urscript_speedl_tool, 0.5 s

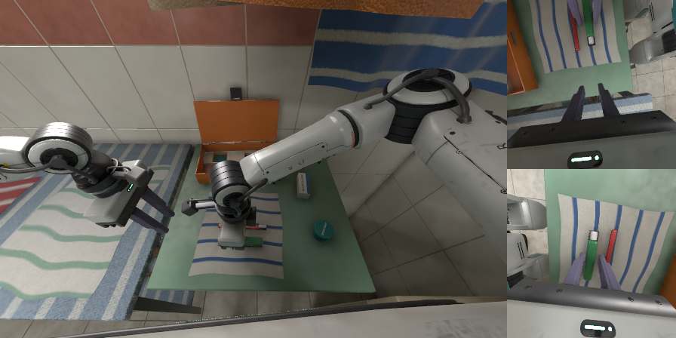R -39 486 167, 0 100 -1, 5 0 100, 33. L -230 422 188, 20 98 0, -4 1 -100, 33. Base. Head -4 49. Camera 518, 0 75 66, 100 0 0

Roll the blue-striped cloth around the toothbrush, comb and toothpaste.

speedl(in_tool([-0.020, -0.018, -0.095, 0.00, 0.07, 0.00]), a=5) # right
rq_move(189) # right
speedl(in_tool([0.001, 0.002, 0.002, 0.00, 0.00, 0.00]), a=5) # left
rq_move(189) # left
set_base([0.000, 0.000, 0.000])
set_head([0.00, 0.00])
